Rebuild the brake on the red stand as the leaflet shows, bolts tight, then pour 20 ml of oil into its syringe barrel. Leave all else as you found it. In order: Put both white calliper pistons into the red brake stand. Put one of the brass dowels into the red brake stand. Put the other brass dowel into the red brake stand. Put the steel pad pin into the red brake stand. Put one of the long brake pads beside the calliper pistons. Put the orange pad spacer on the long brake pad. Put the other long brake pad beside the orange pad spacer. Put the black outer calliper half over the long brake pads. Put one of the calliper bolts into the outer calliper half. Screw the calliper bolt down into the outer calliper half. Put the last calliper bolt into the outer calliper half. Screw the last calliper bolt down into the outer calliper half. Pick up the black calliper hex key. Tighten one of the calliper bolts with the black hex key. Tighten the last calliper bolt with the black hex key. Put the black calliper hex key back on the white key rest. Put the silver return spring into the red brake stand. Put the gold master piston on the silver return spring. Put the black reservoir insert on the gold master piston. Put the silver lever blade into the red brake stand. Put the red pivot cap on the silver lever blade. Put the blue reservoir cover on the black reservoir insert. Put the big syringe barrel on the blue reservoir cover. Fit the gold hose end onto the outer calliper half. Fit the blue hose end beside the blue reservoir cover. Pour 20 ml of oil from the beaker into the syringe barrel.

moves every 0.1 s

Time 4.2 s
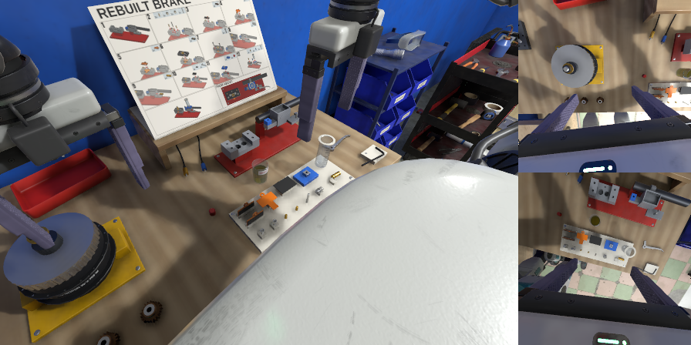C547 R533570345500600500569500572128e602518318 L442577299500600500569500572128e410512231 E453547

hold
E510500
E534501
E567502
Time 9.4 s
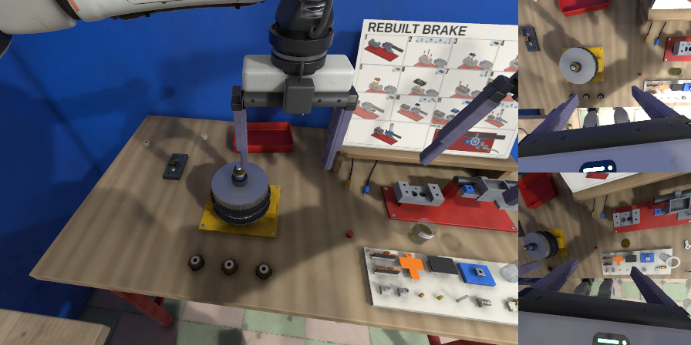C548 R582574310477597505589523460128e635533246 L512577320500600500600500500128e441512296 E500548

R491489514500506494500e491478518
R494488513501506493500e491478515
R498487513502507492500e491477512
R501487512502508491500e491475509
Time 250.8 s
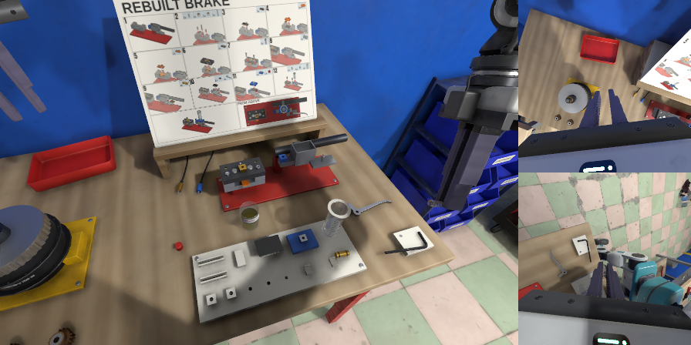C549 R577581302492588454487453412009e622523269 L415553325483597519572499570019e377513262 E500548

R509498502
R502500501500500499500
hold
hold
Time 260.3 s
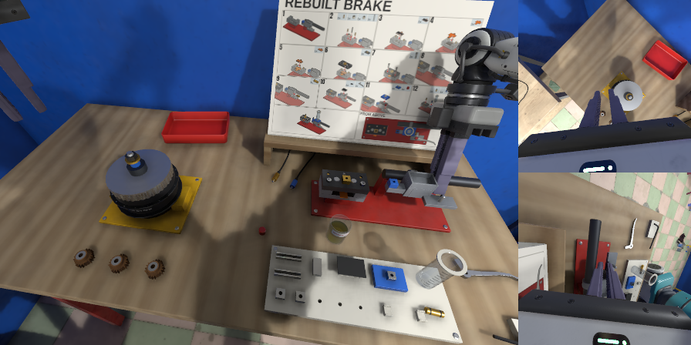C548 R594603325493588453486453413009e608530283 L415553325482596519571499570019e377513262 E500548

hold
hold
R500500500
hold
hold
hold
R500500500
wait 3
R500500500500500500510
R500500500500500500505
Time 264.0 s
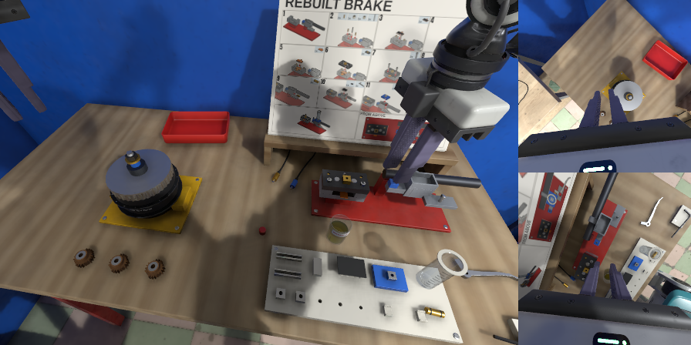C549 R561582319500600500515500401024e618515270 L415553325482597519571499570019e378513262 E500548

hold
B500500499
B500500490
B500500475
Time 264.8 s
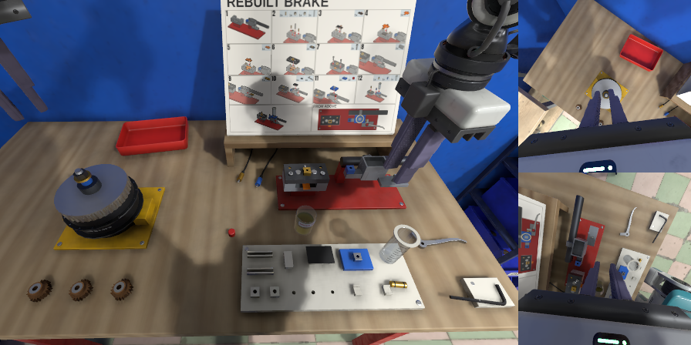C549 R562582319500600500515500401024e619515269 L415553325482597519571499570019e378513262 E500548

B500500432
B500500436
B500500445
B500500457
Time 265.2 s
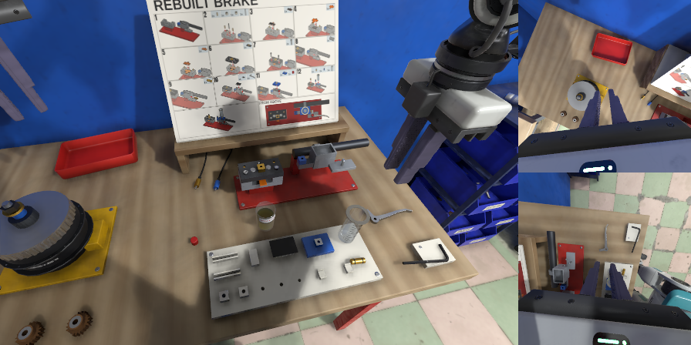C549 R562582319500600500515500401024e618515271 L415553325482597519571499570019e377513260 E500548

B500500472
R499500501 B500500488
R498500501 L498500499
hold
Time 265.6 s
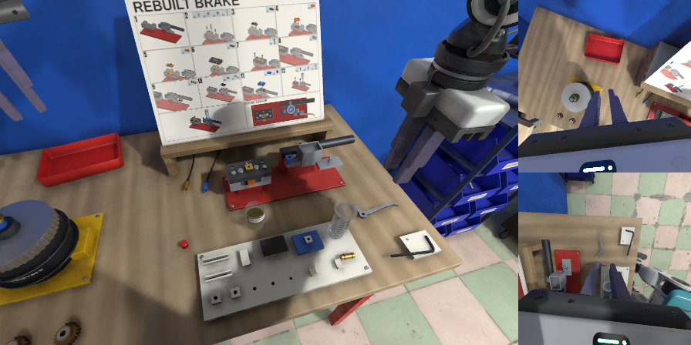C549 R561582319500600500515500401024e619515270 L415553325482597519571499570019e378513262 E500548

hold
hold
R499503486
R497507470
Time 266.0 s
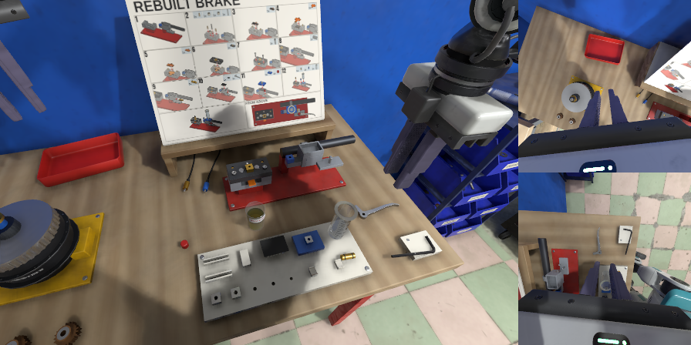C549 R561583317500600500516500401024e619515269 L415553325482597519571499570019e378513262 E500548

R494513455
R490520447
R487527451e508506491
R484531464
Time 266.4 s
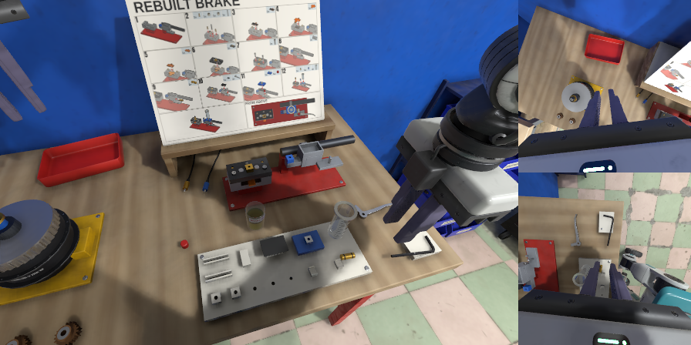C548 R556593295500600501515501401024e624519263 L415553325482597519571499570019e377513262 E500548

R483535486
R483538505
R487533513
R492525513
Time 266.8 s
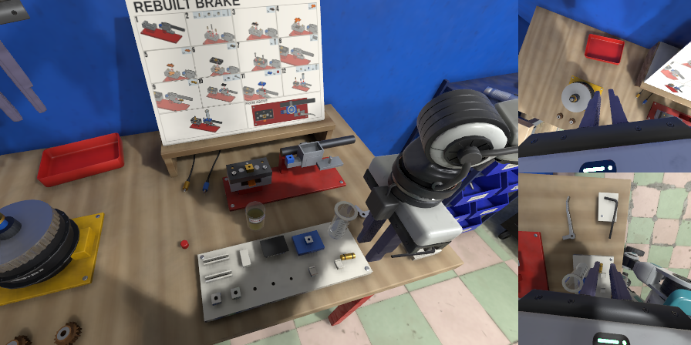C549 R550608296500600500515500401024e620523271 L415553325482597519571499570019e378513262 E500548

R497513508
hold
R500500500
hold
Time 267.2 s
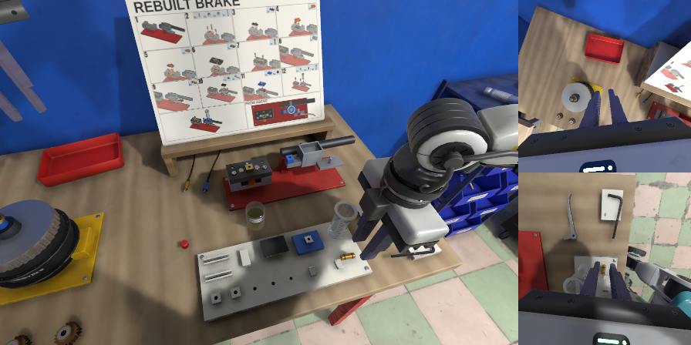C548 R550610297500600500515500401024e618524273 L415553325482596519571499570019e377513262 E500548

R500501500
R499505500
R499511499500501500500
R499513499
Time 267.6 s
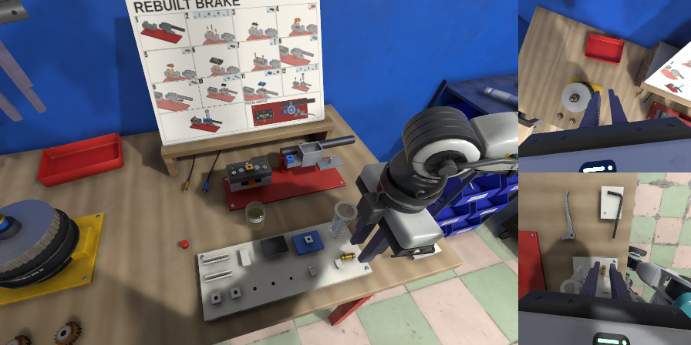C549 R549613297500600500515500401024e618526273 L415553325482597519571499570019e377513262 E500548

R500513500e497501503
R500511501e497501503
R500508501
R500505500
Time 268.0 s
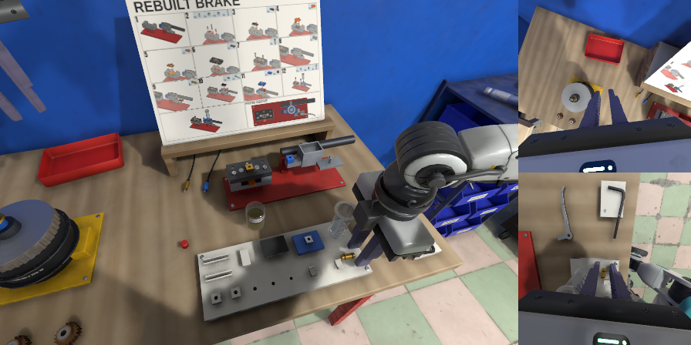C549 R549617297500600500515500401024e617527275 L415553325482596519571499570019e378513262 E500548

hold
hold
R500500500500500500476
hold
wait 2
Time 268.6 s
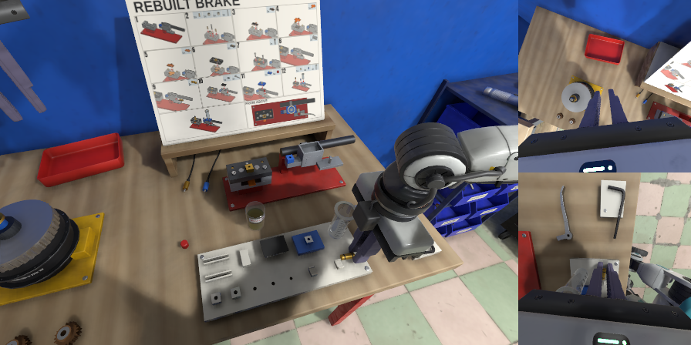C549 R549617297500600500515500401010e617527275 L415553325482597519571499570019e377513262 E500548

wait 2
R500499500
R500492500
R501484500
R506477502498501500500
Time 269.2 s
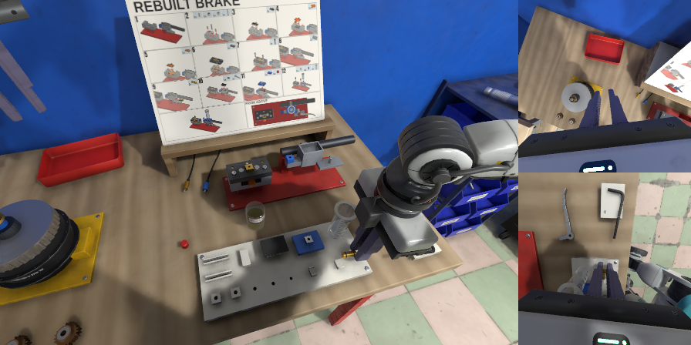C549 R549614297500600500514500401009e618526274 L415553325482597519571499570019e377513262 E500548

R514472505495503500500
R528470510489507501500
R539469514483510501500
R546471517480511500500
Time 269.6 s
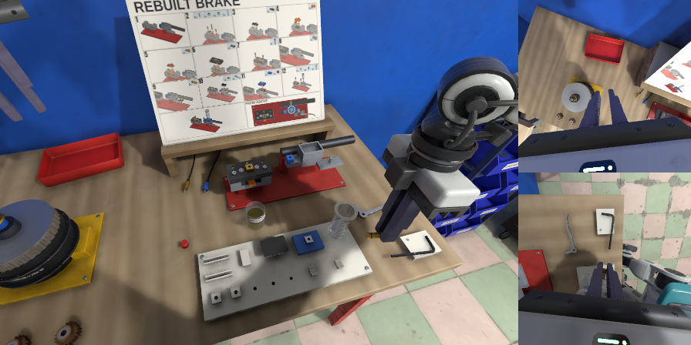C548 R561601301497599484505485401009e622523268 L415553325482596519571499570019e377513262 E500548

R548474518480511499500e497494502
R548477518481510499500
R547480517483508498500
R538487513489505497500
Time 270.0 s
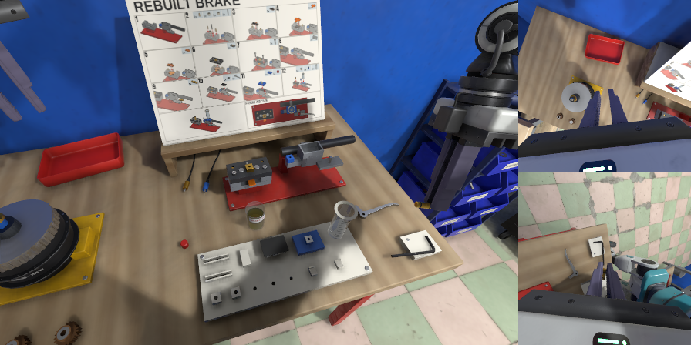C548 R581590309492590458491457410009e620522270 L415553325482596519571499570019e377513262 E500548

R527492509495503497500
R514496505498501498500
hold
hold
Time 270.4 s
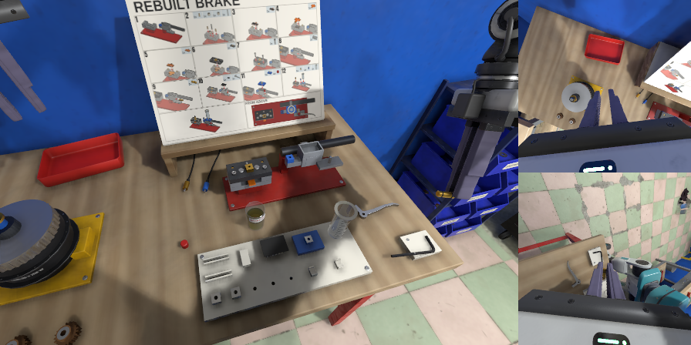C548 R589588311493588453488453413009e619522272 L415553325482596519571499570019e377513262 E500548

R500500500
B500500501
B500500509
B500500524
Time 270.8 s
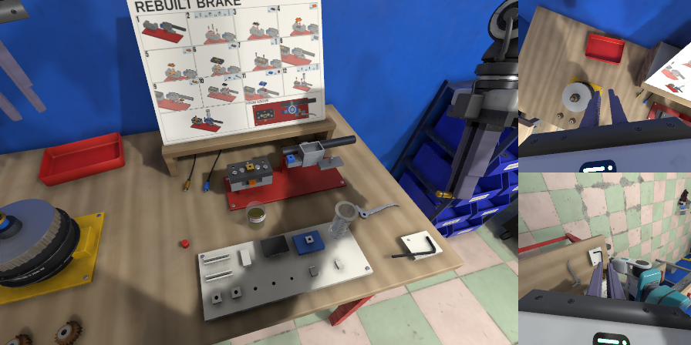C549 R589588311493588453487453413009e618522272 L415553325482596519571499570019e377513262 E500548

B500500540
R498500501 L498500499 B500500553
L498500499 B500500562
B500500567
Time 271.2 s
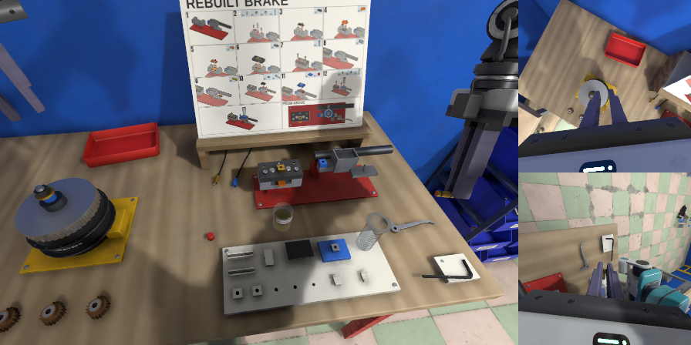C549 R588588311493588453487453413009e617522275 L415553325482596519571499570019e376513258 E500548

B500500567
B500500563
B500500554
B500500541
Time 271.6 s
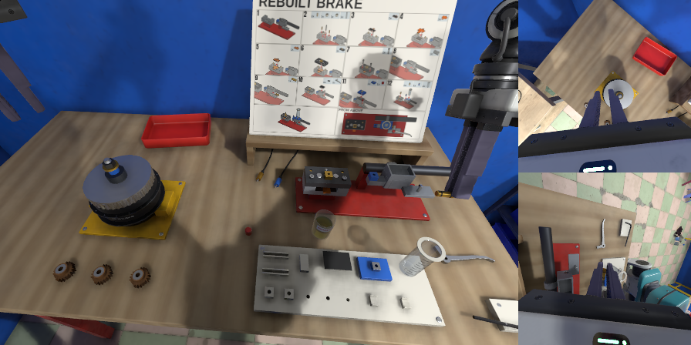C549 R588588311493588453487453413009e618522272 L415553325482597519571499570019e377513261 E500548

B500500525
R501500499 L501500500 B500500510
R502500499 L502500501
hold
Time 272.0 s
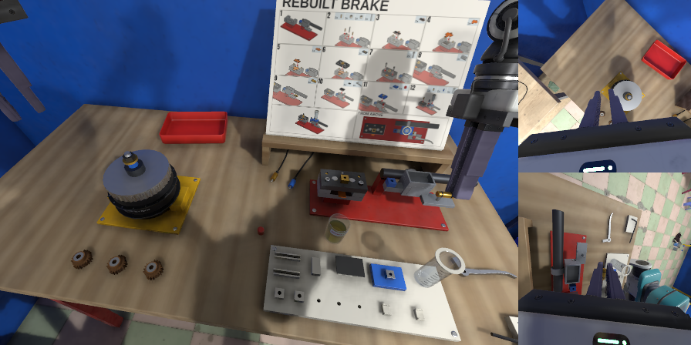C549 R589588311493588453487453413009e619522272 L415553325482597519571499570019e378513262 E500548

hold
hold
R508501508
R517504517
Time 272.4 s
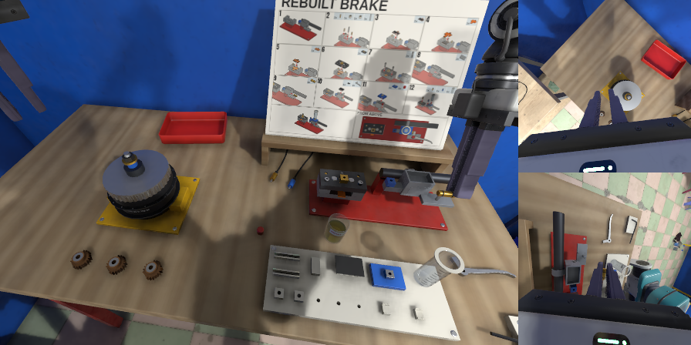C548 R589588312493588453487453413009e618522273 L415553325482597519571499570019e378513262 E500548

R525515526
R528525530
R520528524
R509524514
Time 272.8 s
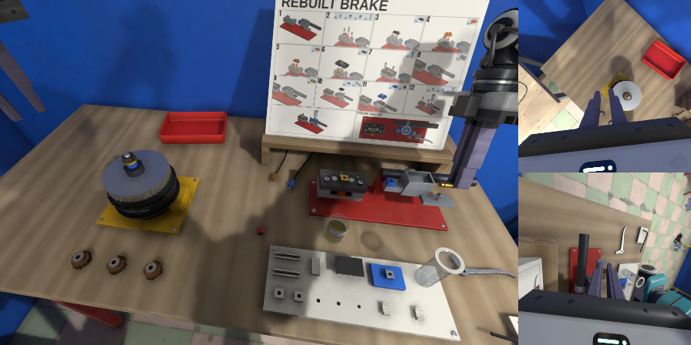C549 R600597323492588453487452413009e611528281 L415553325482596519571499570019e377513262 E500548

R502514506
R500505502
hold
hold
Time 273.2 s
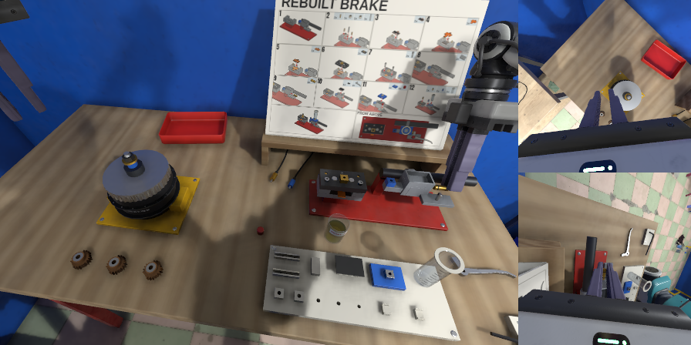C549 R601600325493588453487453413009e610530282 L415553325482597519571499570019e377513262 E500548

R500500500
R500502500
R500504501
R499506501500501500500
R498505501
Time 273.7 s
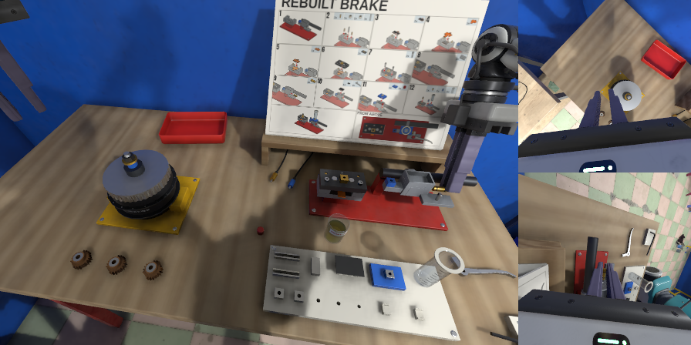C549 R601602325493588453487453413009e609530283 L415553325482597519571499570019e378513262 E500548

R496502500
R495500500
R494500501
R494500501
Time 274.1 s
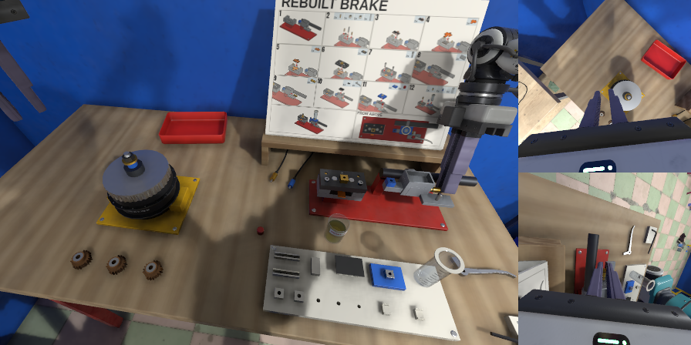C548 R599603325493588454487453413009e609531283 L415553325482597519571499570019e378513262 E500548

R494500501
R494500501
R494500501
R494500501
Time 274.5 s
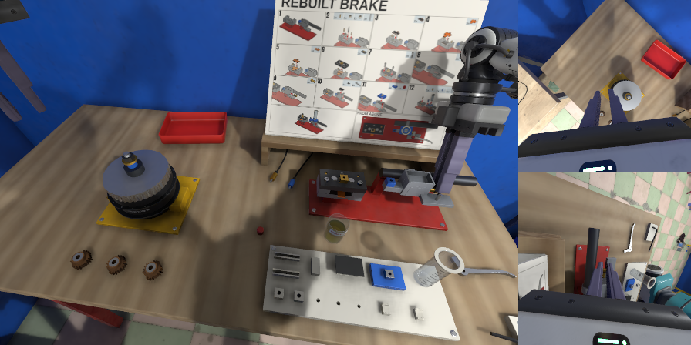C548 R596603326493588453487453413009e608531283 L415553325482596519571499570019e377513262 E500548

R495500501
R495500501
R495500501
R495500501
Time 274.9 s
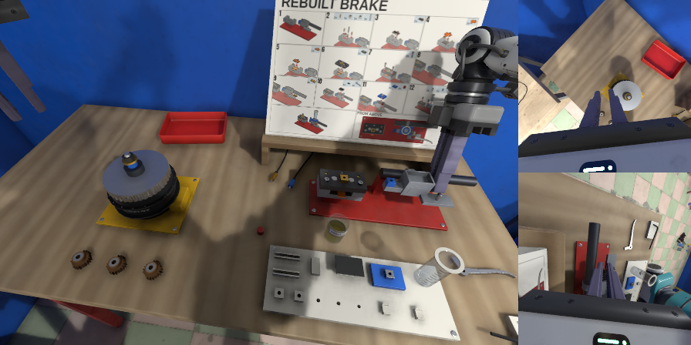C548 R594603326493588453487453413009e608531284 L415553325482596519571499570019e378513262 E500548

R495500501
R496500501
R497500501
hold
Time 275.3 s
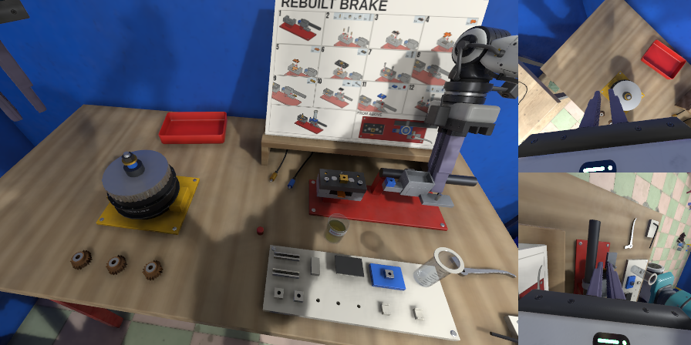C548 R593603326493588453487453413009e607531284 L415553325482596519571499570019e377513262 E500548

hold
R500500500500500500500
hold
hold
hold
R500500500
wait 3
R500500500500500500510
R500500500500500500506
hold
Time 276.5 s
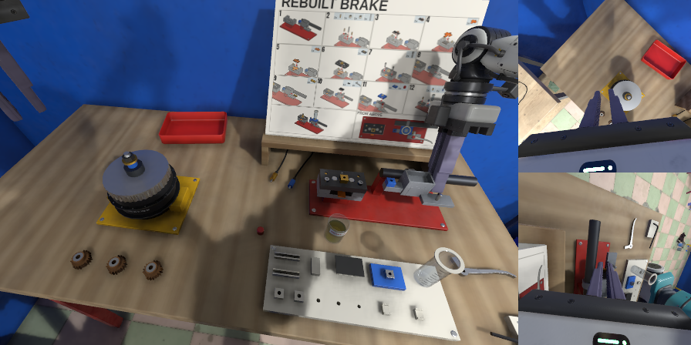C549 R593603326493588453487453413009e607531284 L415553325482597519571499570019e378513262 E500548

hold
hold
hold
R500499500
R500493501
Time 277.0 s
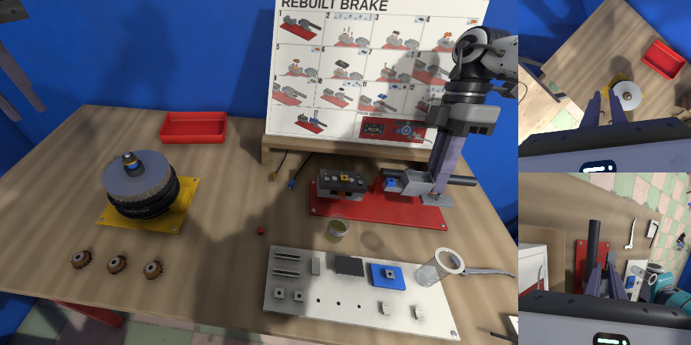C549 R593603326493588453487453413015e607531284 L415553325482597519571499570019e377513262 E500548

R501485503500500501500
R503480504
R505479503
R503487501
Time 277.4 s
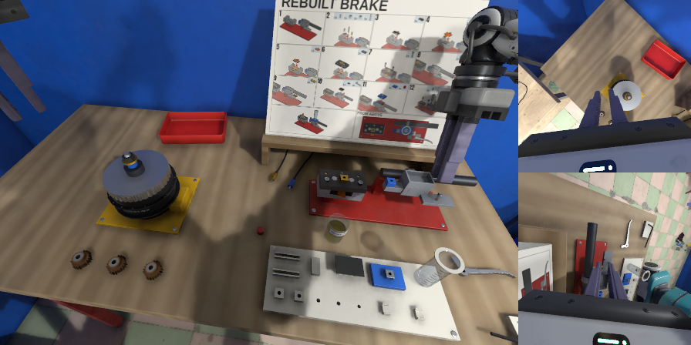C549 R594595327492588453487453413015e607528284 L415553325482597519571499570019e378513262 E500548

R501495500
hold
hold
R500493500501500500535
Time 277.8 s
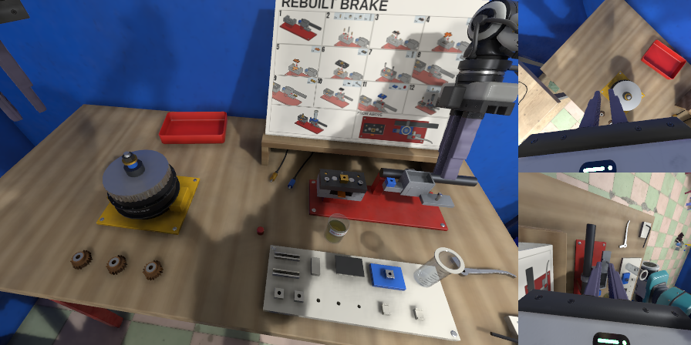C549 R594594327492588453487453413015e606527284 L415553325482597519571499570019e377513262 E500548

R498484499
R493472495503500499500
R486465490505500499500e512473484
R474469481507500499500e518471475
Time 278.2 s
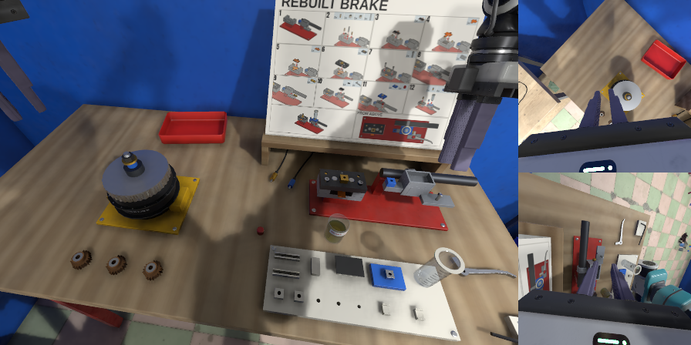C549 R592585326493590457487456411030e610520280 L415553325482597519571499570019e377513262 E500548

R463480473509500499500
R456494467511500499500
R452506465512500499500
R451517465512500499500
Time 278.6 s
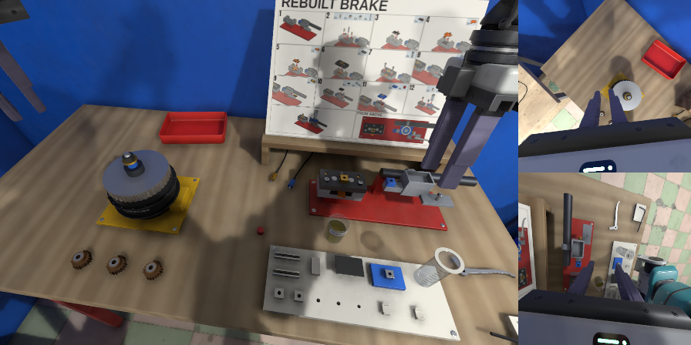C548 R573579312497596474486473405050e619514269 L415553325482597519571499570019e377513262 E500548

R452524466512501499500
R454529467512501499500
R456533469511500499500
R461538473510500500500
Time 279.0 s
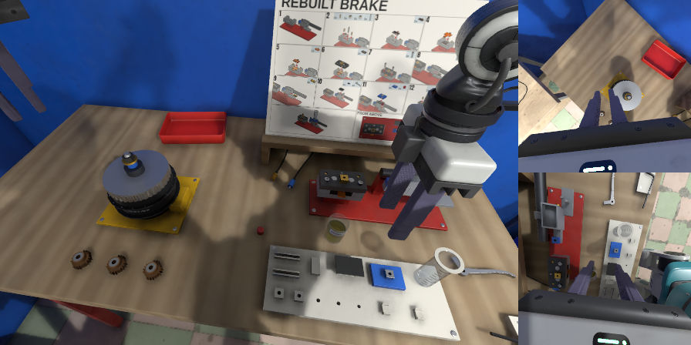C548 R555589299500599490485490402050e619515269 L415553325482597519571499570019e378513262 E500548

R467540477508500500500
R478534485505500501500
R488524492
R495513497
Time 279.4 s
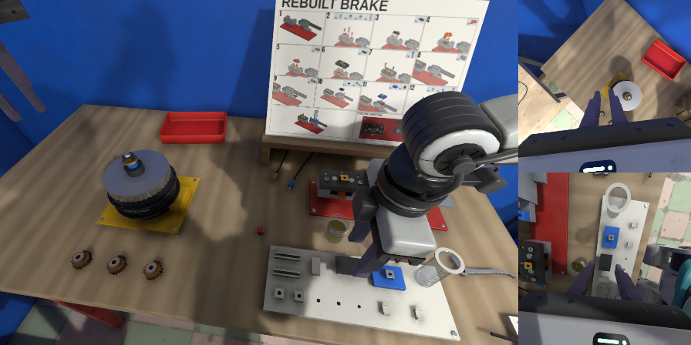C549 R543605291500600500485500401050e614518275 L415553325482597519571499570019e378513262 E500548

hold
R500500501500500500500
hold
R500501500
R500506500e499499501
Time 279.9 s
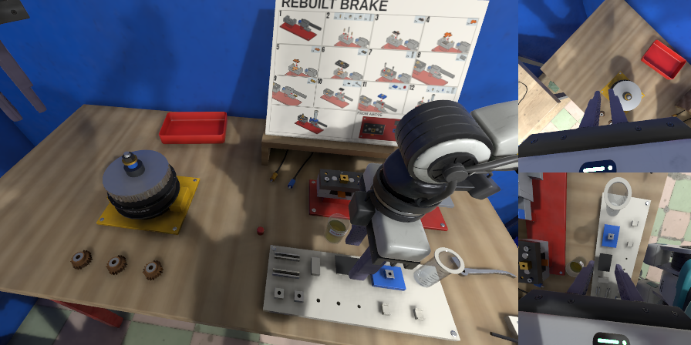C549 R543606291500600500485500401050e614519276 L415553325482597519571499570019e378513262 E500548

R500511501
R500513501
R500514500
R500512500
